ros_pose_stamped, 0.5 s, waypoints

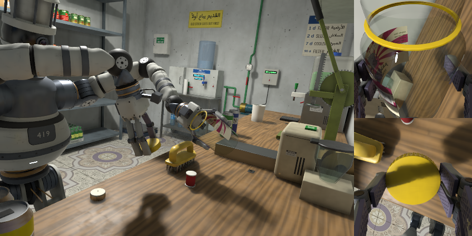R 476 82 124, 22 30 -93, 28 -93 -23, 67. L 619 216 158, 90 -39 -20, -37 -44 -82, 83. Camera 867 -407 342, -51 83 -22, 84 54 8
right_pose: {position: {x: 0.4763, y: 0.0820, z: 0.1243}, orientation: {x: -0.973, y: -0.128, z: -0.132, w: 0.137}}
right_gripper: {position: 0.0670}
left_pose: {position: {x: 0.6192, y: 0.2163, z: 0.1585}, orientation: {x: -0.591, y: 0.499, z: -0.607, w: 0.182}}
left_gripper: {position: 0.0827}

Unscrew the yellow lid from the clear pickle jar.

right_pose: {position: {x: 0.4507, y: 0.0594, z: 0.0399}, orientation: {x: -0.985, y: -0.169, z: -0.012, w: 0.012}}
right_gripper: {position: 0.0573}
left_pose: {position: {x: 0.6195, y: 0.2162, z: 0.1588}, orientation: {x: -0.591, y: 0.499, z: -0.607, w: 0.182}}
left_gripper: {position: 0.0729}
